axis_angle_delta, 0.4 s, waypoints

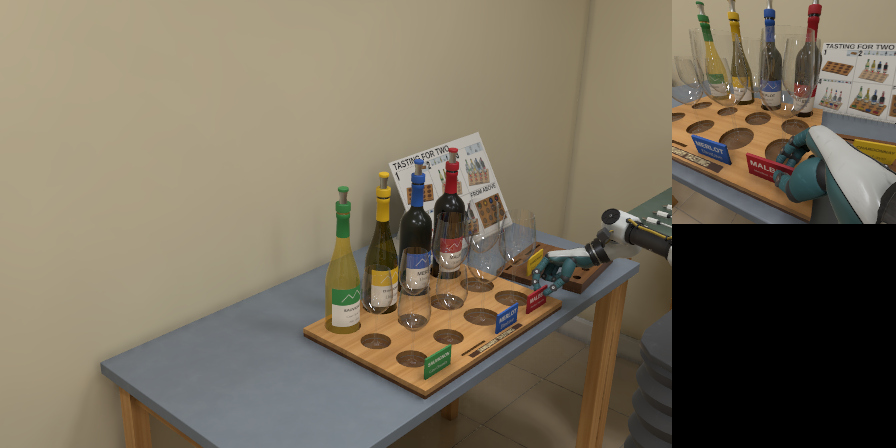R 571 -327 63, 9 60 -79, 99 5 16, 7, tips 17 40 123, 22 64 124, 3 61 122, -10 40 66, -22 39 59. Base. Camera -324 1294 989, 65 -65 -39, -71 -71 0

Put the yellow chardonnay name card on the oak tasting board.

position: -0.3 -0.5 2.6; rotation: 0.04 -1.00 0.00 8.1; gripper: 3.1; thumb: -0.1 -1.6 0.1; index: 0.1 0.6 0.1; middle: 0.3 0.9 0.3; ring: 0.0 0.0 0.0; little: 0.0 0.0 0.0
base: 0.0 0.0 0.0
